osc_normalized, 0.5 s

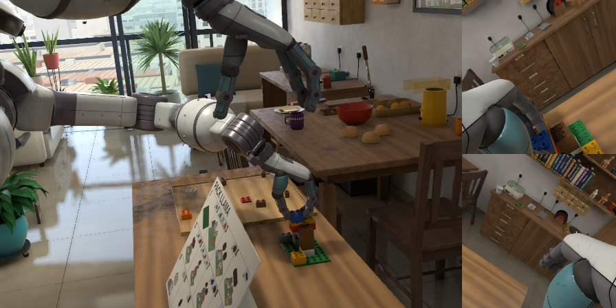R 601 -348 503, 0 0 -100, 100 0 0, 119, tips 21 -14 152, 30 130 154, 6 130 155. L 776 55 117, 3 -1 -100, -100 3 -3, 26, tips 22 -35 153, 34 -81 155, 9 -81 154. Base. Camera 391 -1149 684, 17 94 -30, 98 -21 -7

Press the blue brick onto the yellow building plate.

[0.000, 0.000, 0.000, 0.000, 0.000, 0.000, -1.00, 0.000, 0.000, 0.000, 0.000, 0.000, 0.000, 0.000, 0.000, 0.000, 0.007, -0.001, -0.075, 0.000, 0.000, 0.000, 0.82, 0.000, 0.000, 0.000, 0.000, 0.000, 0.000, 0.000, 0.000, 0.000, 0.000, 0.000, 0.000]
